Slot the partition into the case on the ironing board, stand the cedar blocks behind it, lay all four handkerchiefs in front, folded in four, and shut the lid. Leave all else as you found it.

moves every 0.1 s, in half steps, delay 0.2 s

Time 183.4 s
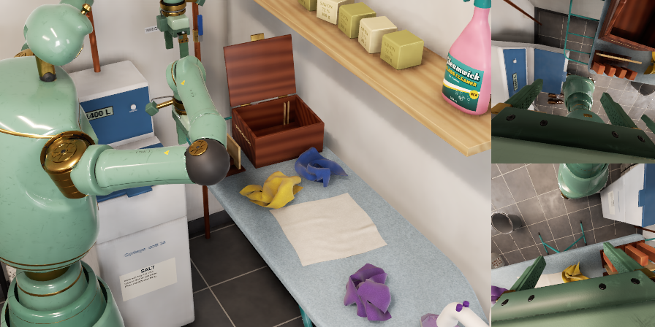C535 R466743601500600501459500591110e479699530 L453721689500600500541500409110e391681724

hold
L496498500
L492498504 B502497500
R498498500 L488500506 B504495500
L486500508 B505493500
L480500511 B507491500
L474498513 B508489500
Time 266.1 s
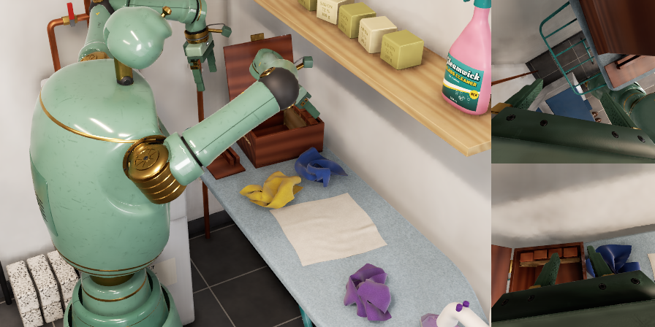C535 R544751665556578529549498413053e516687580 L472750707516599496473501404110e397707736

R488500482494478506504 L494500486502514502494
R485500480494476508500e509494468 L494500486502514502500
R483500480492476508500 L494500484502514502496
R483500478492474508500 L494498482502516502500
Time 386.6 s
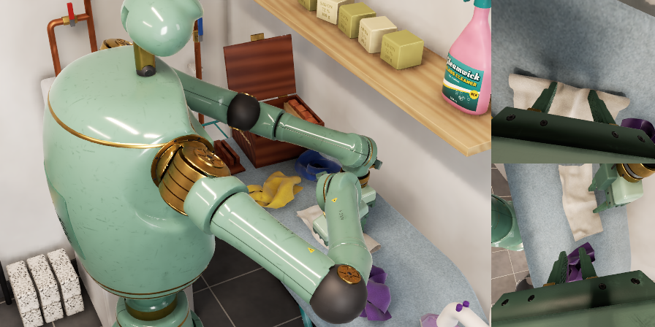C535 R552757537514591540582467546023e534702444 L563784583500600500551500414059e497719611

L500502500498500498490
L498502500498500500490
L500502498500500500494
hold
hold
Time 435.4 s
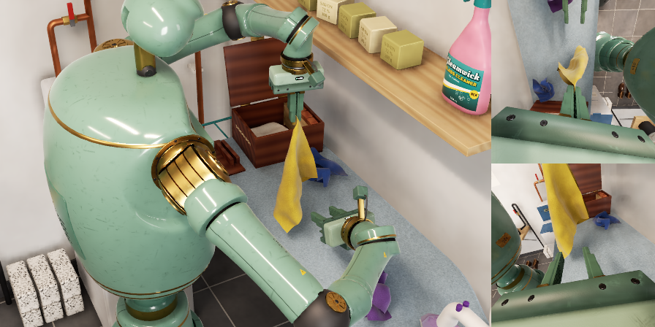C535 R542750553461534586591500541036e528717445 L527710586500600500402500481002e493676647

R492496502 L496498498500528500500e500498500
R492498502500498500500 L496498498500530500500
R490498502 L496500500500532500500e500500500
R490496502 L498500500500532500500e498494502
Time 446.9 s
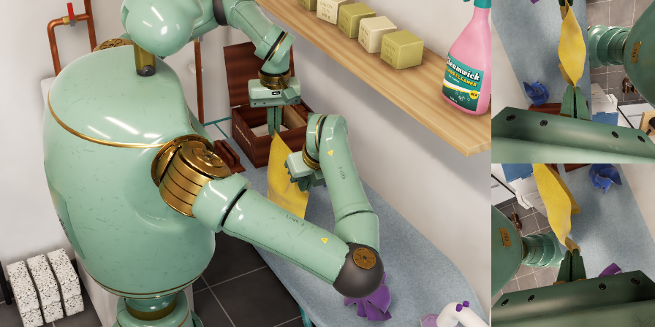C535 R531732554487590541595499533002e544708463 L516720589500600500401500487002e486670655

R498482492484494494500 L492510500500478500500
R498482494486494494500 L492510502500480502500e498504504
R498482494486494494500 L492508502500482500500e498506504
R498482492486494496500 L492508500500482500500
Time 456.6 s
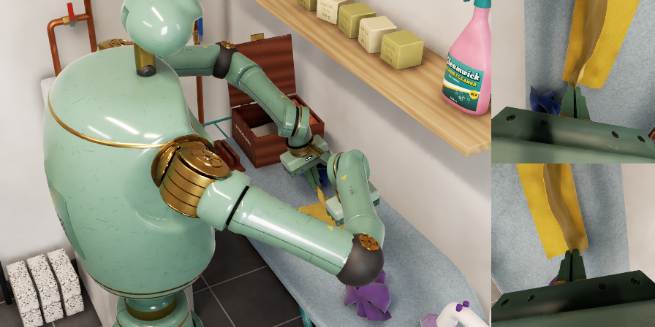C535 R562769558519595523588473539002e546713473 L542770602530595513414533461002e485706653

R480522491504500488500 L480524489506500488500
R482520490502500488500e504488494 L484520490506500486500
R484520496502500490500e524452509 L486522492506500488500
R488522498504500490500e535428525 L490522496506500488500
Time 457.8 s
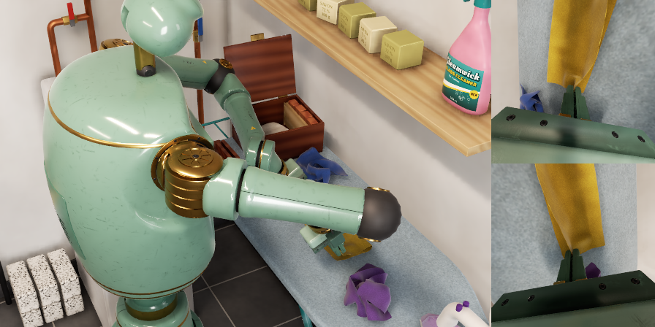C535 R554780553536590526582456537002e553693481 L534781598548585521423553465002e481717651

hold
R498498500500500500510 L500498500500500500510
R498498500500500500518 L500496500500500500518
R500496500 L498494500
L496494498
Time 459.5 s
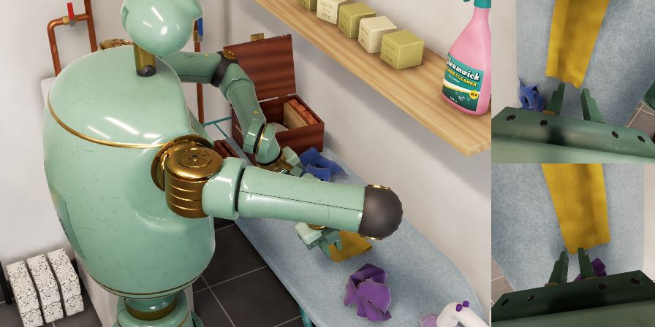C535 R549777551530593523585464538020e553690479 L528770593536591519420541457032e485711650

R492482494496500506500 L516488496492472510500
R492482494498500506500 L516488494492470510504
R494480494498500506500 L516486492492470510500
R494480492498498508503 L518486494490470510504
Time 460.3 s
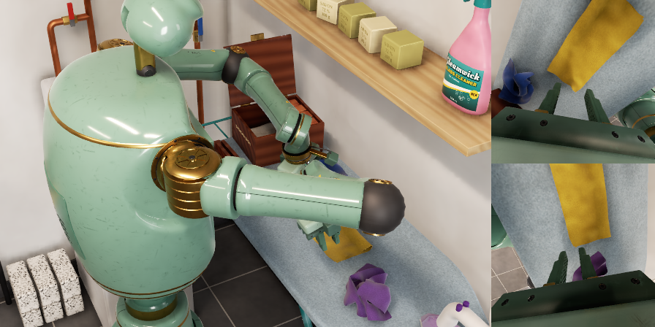C535 R547769548520596521588473539023e552684475 L536765591514597518441523422046e492705643

R500482486508496508500 L532504487488466504500
R500482486508496508500 L532504487488466504505
R502484486508498508500 L534504489488468502500
R502484486508498508503 L532504487488468502504
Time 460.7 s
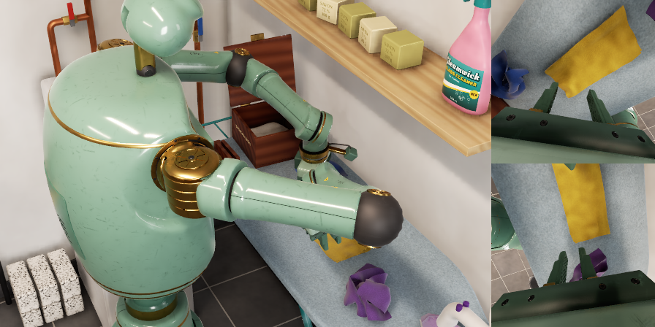C535 R547766545514595527588476540023e550683466 L542766588506599512462513409056e495704639

R502484488508496508500 L532504487488468504500
R502484488506496508500 L530504489490470502503
R502486488506498508500 L528506491492472502500
R500486490508498506500 L524512493496472500503
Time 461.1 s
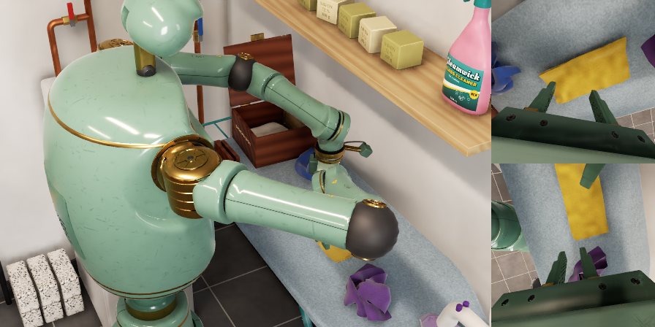C535 R547762542508594533589478540026e546682458 L549767585501600504485504401065e497705634

R500488490506498506500 L520516495498472500500
R500488490506498506500e487494480 L518516498500474500503
R500488490506498506500e487490480 L518516500500476498500
R500488490506498506500e488496484 L518516498500476498500
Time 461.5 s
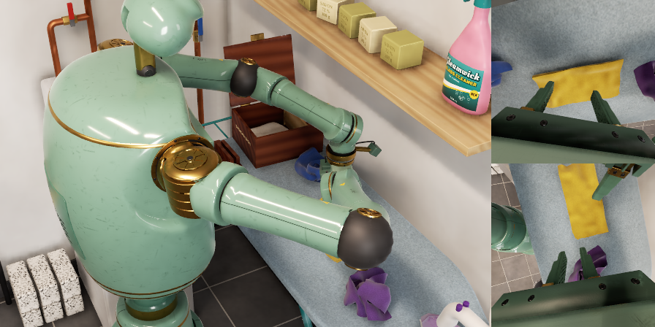C535 R548760540503593537589480541026e543682453 L555769584499600500506500400071e499706629

R500488490504498506500 L516514500500478500500
R502490492504498504500 L516512498500480500504
R500490492504498504500 L514512498500480498500
R500490492504500504500 L512512500500480498500
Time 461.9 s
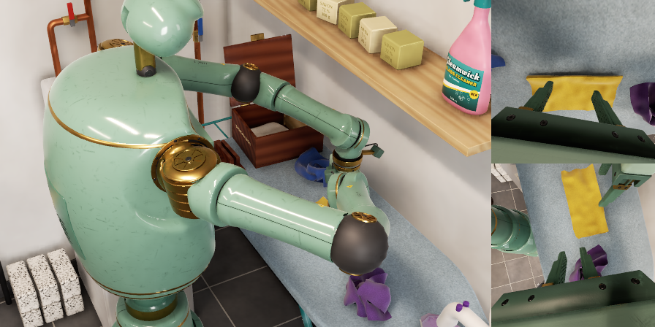C535 R548757538499591541589482541026e540680449 L558773584499600500523500403074e500707624

R500490494504500504500 L512512500500482500500
R500492494504498504500 L512512500500484500500
L508506498500490500500
L502500500500496500503
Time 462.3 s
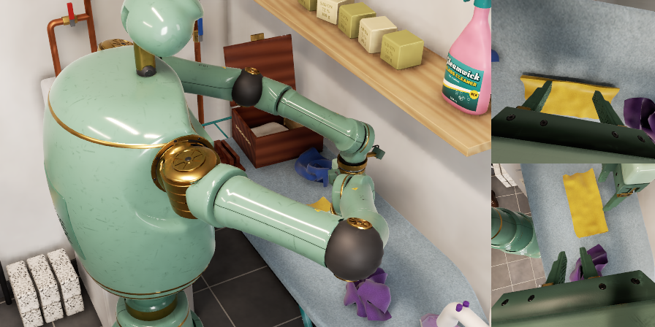C535 R548755536496590544590484541026e538681445 L561775584500600500537500407078e500708620

hold
hold
hold
hold
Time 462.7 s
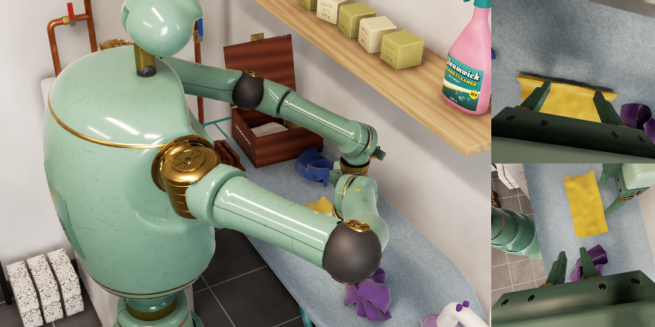C535 R548755536495589545589484542026e537681445 L562776583499600500541500409081e501708619

L496504500500500498504
L494510502500498498512
L490514502
L488516502500498500500
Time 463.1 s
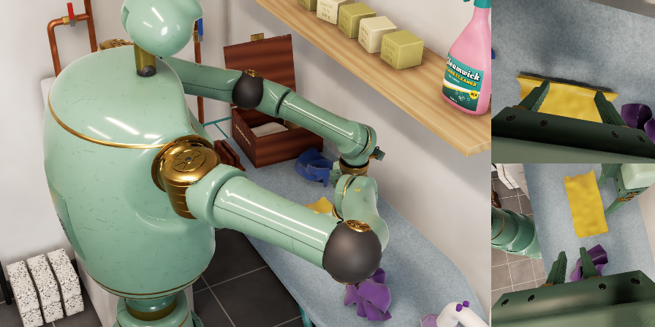C535 R548755536495589545589484542026e537681445 L562777583500600500541500409093e500709619

L490520502500498500500
L494520500
L498518500
L500514500500500500503
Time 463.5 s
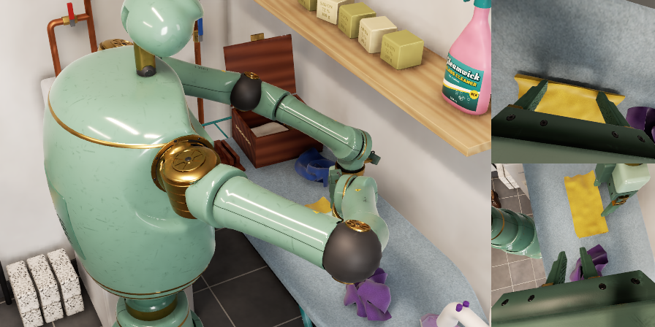C535 R548755536495589545589484542026e537681445 L560781584500600500543500410093e499711621

hold
L500508500500500500497
R500498500 L498506502500500500500
hold
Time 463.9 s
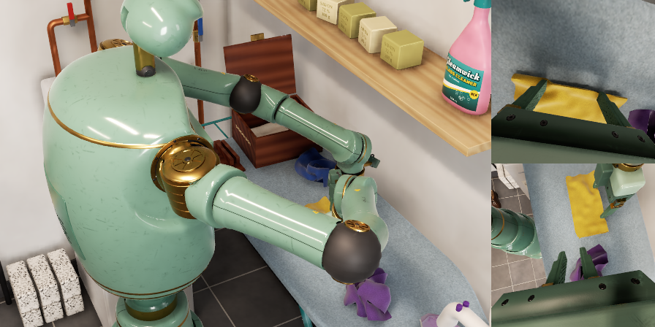C535 R548755536495589545589484542026e537681445 L560783584501600500543500410095e499712620

hold
hold
hold
L500500500500500500503
hold
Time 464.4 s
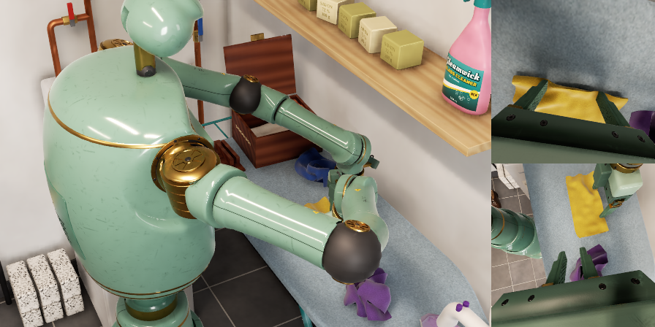C535 R548755536495589545589484542026e537681445 L560784584501600500543500410093e499712620

L498502500
L498502500500500500497
L500502500500500500490
L500502500500500500490
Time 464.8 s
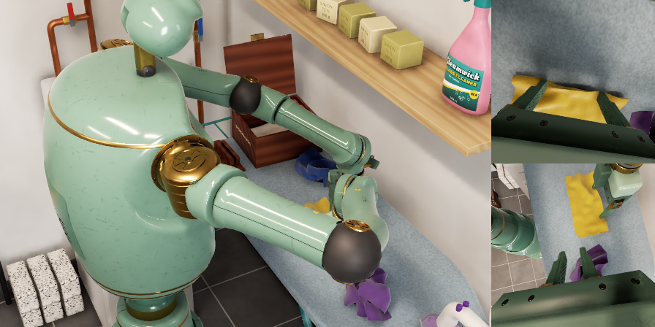C535 R548755536495589545589484542026e537681445 L560784584500600500543500410096e499713620

L498502500500500500490
L498502500500500500490
L500504500500500500490
hold
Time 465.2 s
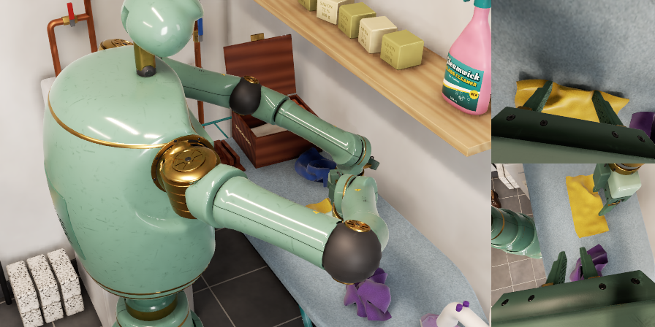C535 R548755536495589545589484542026e537681445 L560784584500600500543500410073e499713619

L500502500500500500490
L500502500498500500490
L500502500498500498490
L500502500500498498490
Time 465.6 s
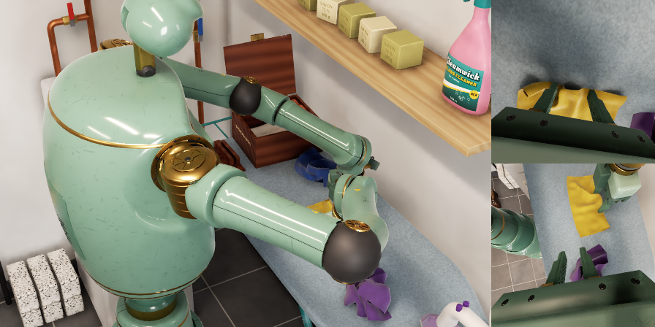C535 R548755536495589545589484542026e537681445 L560784584500600501543501410056e499713619

L500502498500498500493
R500500500
hold
L498502500
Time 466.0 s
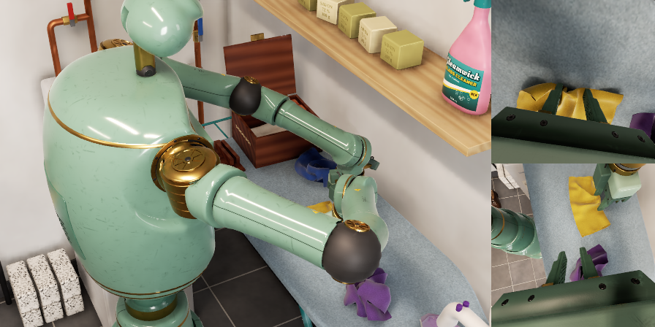C535 R548755536495589545589484542026e537681445 L560784584500600501544501410040e499713619

L498502500498500498490
L500502500498500498490
L500502500500500500490
L500502500500500500490
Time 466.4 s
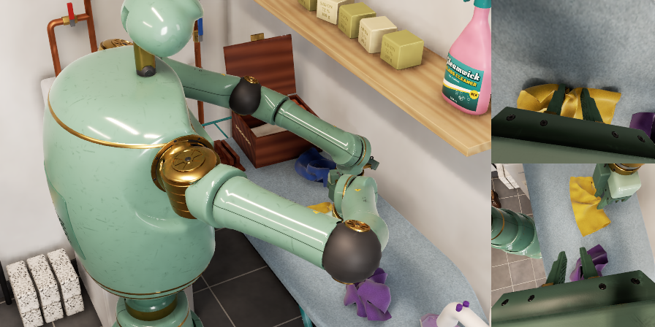C535 R548755536495589545589484542026e537681445 L560784584501600500544500410030e499713619

L500504500500500500495
L498502500
L498502500500500500492
L498502500500500500492
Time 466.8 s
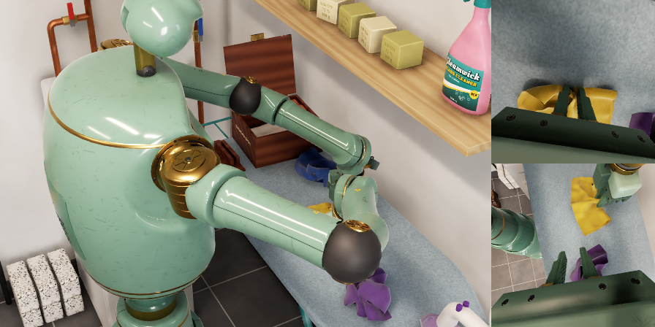C535 R548755536495589545589484542026e537681445 L560784584501600500544500410016e499713619

L498504500500500500495
L500504500500500500495
L500504502500500500495
L498502502500500500495
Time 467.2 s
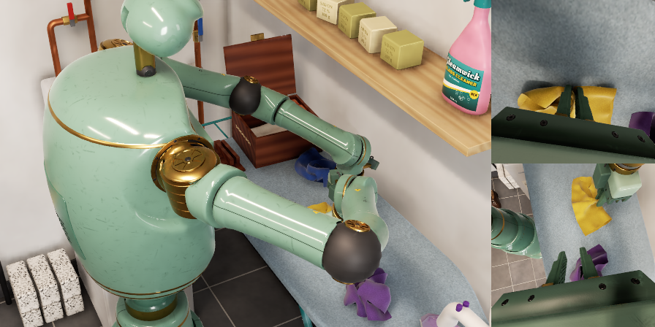C535 R548755536495589545589484542026e537681445 L560784584501600500544500410009e499713619

L498504502
hold
hold
L500490502
L502482504502502502512
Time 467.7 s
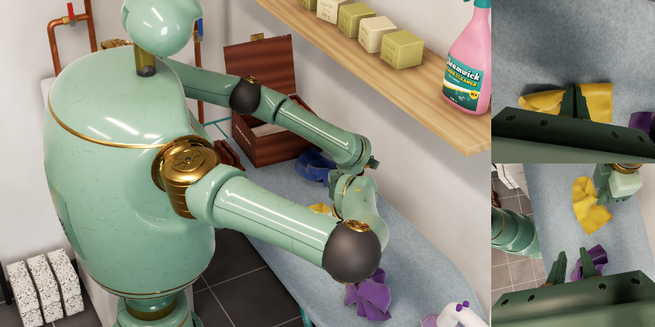C535 R548755536495589545589484542026e537681445 L560784584501600500544499410003e499713620

L502482504
L500486502500500502515
L502488500
L502488500500500500500
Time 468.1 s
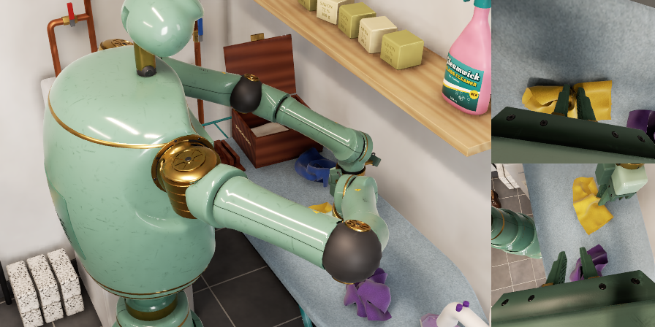C535 R548755536495589545589484542026e537681445 L561782584500600500543500410015e499711620

L500484502
L498482504
L496478502
L494474502
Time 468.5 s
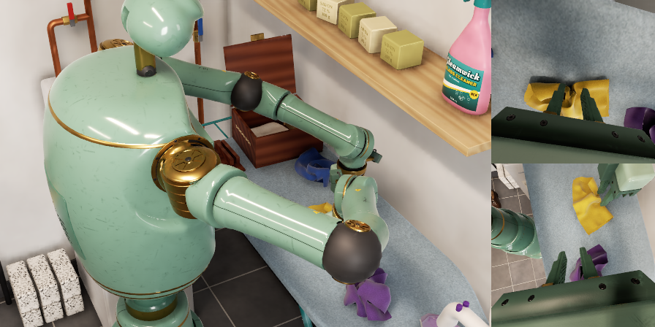C535 R548755536495589545589484542026e537681445 L561779585500600500543500410031e500710620

L496476504
L498480502
L498488500
L498496500
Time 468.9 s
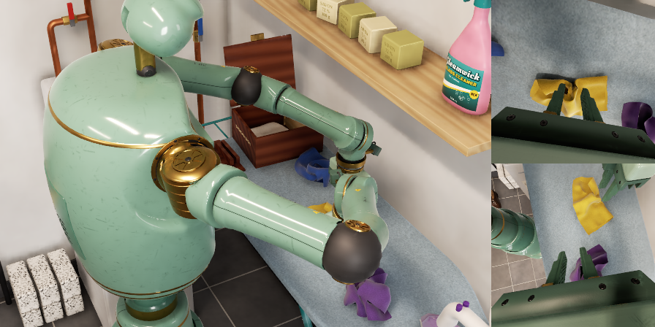C535 R548755536495589545589484542026e537681445 L560774585500600500543500410031e500708623

hold
hold
L490498502500500500495
L480498507500500500487
L474498511
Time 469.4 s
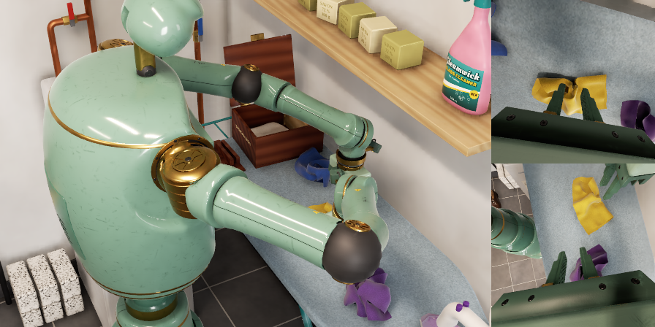C535 R548755536495589545589484542026e537681445 L560773585500600500543500410031e500707624

L470498511500500500491
L466498511
L464500513
L464508513500498500500
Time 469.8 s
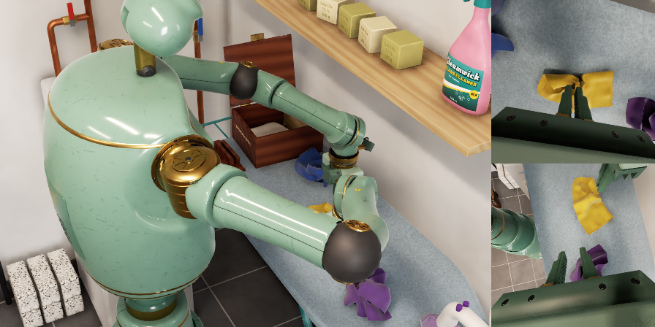C535 R548755536495589545589484542026e537681445 L555772587500600500543500410007e498708630

L466518511500498500493
L470526509
L476528507
L486530504
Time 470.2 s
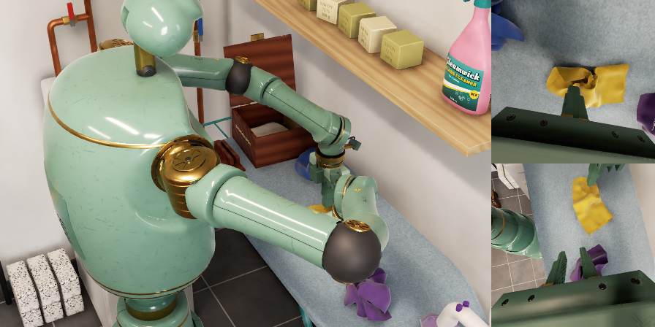C535 R548755536495589545589484542026e537681445 L548774590501600501544500410000e494709637

L494530500
L500526500
L500520500
L502512506
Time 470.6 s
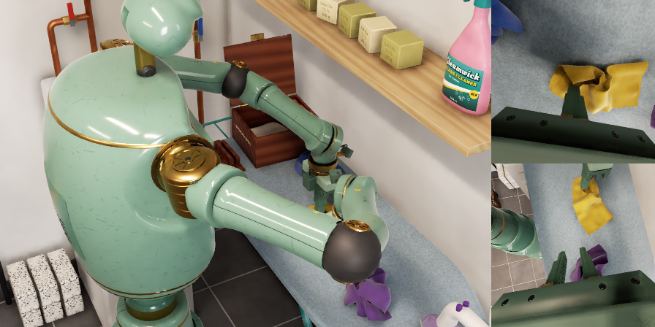C535 R548755536495589545589484542026e537681445 L545781591500600501544500410000e492713638

L506504514
L508500518
L508500518
L511500520
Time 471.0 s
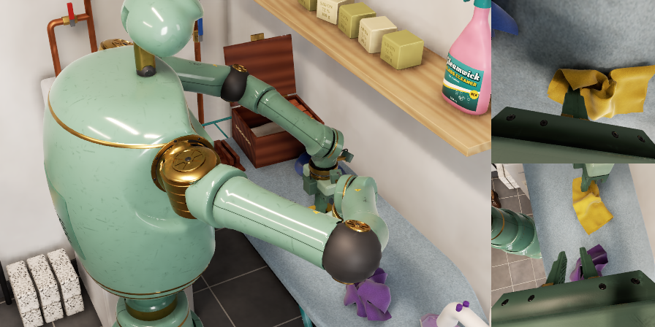C535 R548755536495589545589484542026e537681445 L546784592500600501544501410000e492714638

L511498522
L513498524
L515498524
L519496522
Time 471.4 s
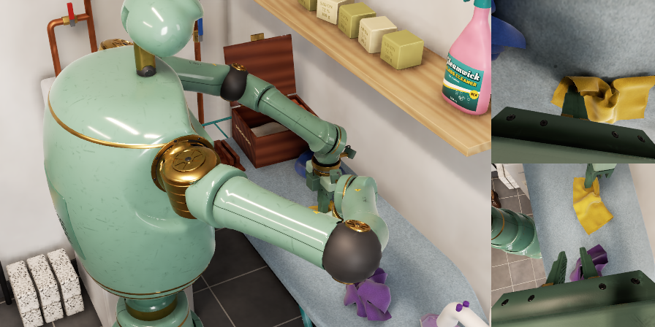C535 R548755536495589545589484542026e537681445 L548784596500600500544500410000e491714639

L525494521
L527492519
L528492517
L530492517
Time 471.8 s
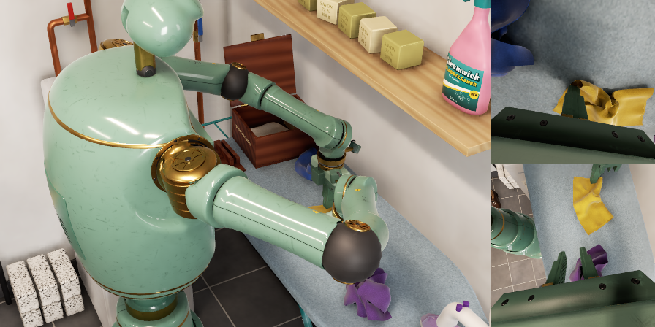C535 R548755536495589545589484542026e537681445 L552783601500600500544500410000e492713638

L530492515500500500510
L522484505500500500508
L512474496500500498503
L506470488
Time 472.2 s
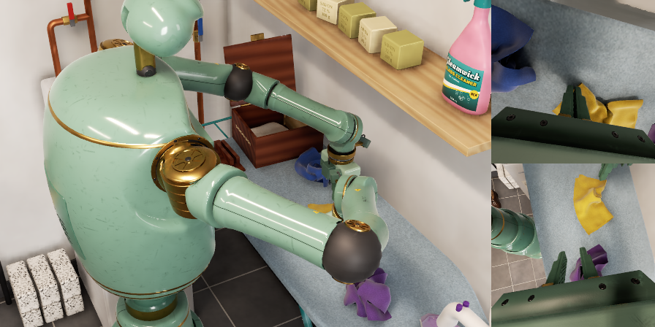C535 R548755536495589545589484542026e537681445 L558782605499600500544500410010e494712635

L502472484500500500513
L499480478
L497486474500500500519
L495490474
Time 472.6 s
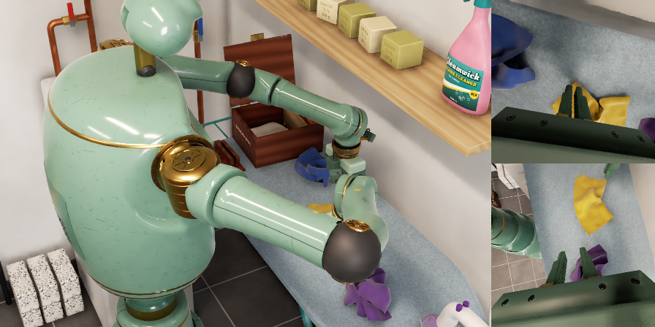C535 R548755536495589545589484542026e537681445 L560776603500600500544500410006e496709634

L495490476500500500504
L495492478
L497492480500500500504
L498492482
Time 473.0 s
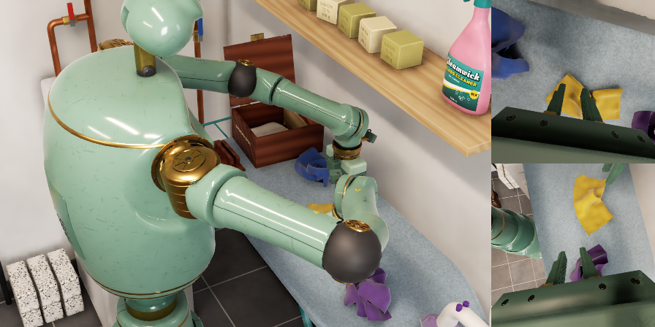C535 R548755536495589545589484542026e537681445 L560774597500600500544500410030e497708632

L498494484
L498496490
hold
hold
